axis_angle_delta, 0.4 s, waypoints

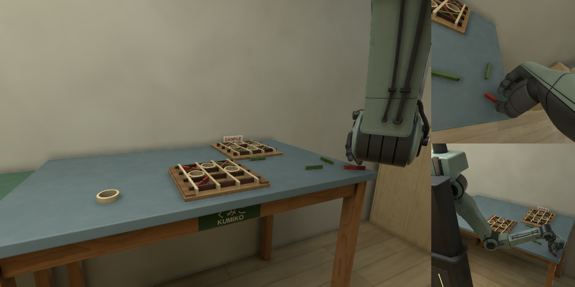R 356 -537 44, 0 0 -100, 78 -62 0, 21, tips 19 36 148, 31 76 150, 8 76 150, -13 48 79. Base. Camera -47 322 278, 84 -50 -22, -51 -86 0

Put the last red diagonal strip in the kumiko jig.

position: 0.1 0.1 -0.2; rotation: -0.97 0.14 -0.20 0.3; gripper: 2.1; thumb: 0.1 0.0 0.0; index: 0.0 0.1 0.0; middle: 0.0 0.0 0.0; ring: 0.0 0.0 0.0
base: 0.0 0.0 -0.1
